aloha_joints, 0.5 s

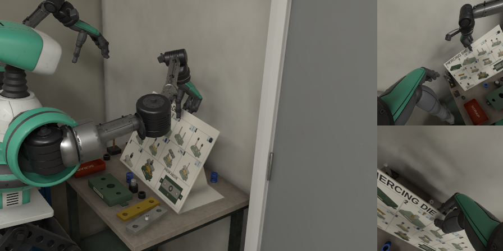R joints 102 10 -80 59 75 -90 50, 601 -1 246, -30 0 -95, 95 -3 -30, 1, tips 15 36 125, 24 51 126, 6 52 125, -10 40 66, -21 39 59. L joints 120 64 -60 123 95 -108 58, 364 211 434, 0 0 -100, -100 0 0, 96, tips 15 12 123, 21 -106 124, 4 -106 125, -13 -107 122, -28 -104 102. Torso joints 257. Base. Camera -303 -1242 907, 55 73 -42, 81 -59 4
[2.096, 1.126, -1.041, 2.149, 1.663, -1.892, 1.012, 1.00, 0.015, 0.012, 0.123, 0.021, -0.106, 0.124, 0.004, -0.106, 0.125, -0.013, -0.107, 0.122, -0.028, -0.104, 0.102, 1.789, 0.168, -1.398, 1.036, 1.301, -1.578, 0.872, 0.01, 0.015, 0.036, 0.125, 0.024, 0.051, 0.126, 0.006, 0.052, 0.125, -0.010, 0.040, 0.066, -0.021, 0.039, 0.059, 0.257, 0.000, 0.000, 0.000]

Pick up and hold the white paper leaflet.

[2.096, 1.127, -1.040, 2.151, 1.665, -1.893, 1.013, 1.00, 0.015, 0.012, 0.123, 0.021, -0.106, 0.124, 0.004, -0.106, 0.125, -0.013, -0.107, 0.122, -0.028, -0.104, 0.102, 1.803, 0.279, -1.381, 1.311, 1.268, -1.614, 1.025, 0.00, 0.021, 0.076, 0.101, 0.016, 0.028, 0.115, 0.004, 0.035, 0.114, -0.010, 0.040, 0.061, -0.020, 0.040, 0.055, 0.258, 0.000, 0.000, 0.000]
